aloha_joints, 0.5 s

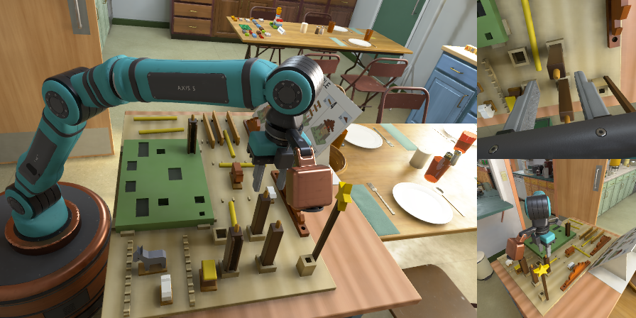R joints 22 28 47 0 105 52, 840 -312 1104, 0 0 -100, 96 28 0, 44. Base. Camera 735 -804 1530, 5 80 -60, 99 4 14
[0.381, 0.485, 0.818, -0.001, 1.833, 0.903, 0.40, 0.000, 0.000, 0.000]

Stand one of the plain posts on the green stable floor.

[0.378, 0.444, 0.994, 0.000, 1.700, 0.925, 0.40, 0.000, 0.000, 0.000]
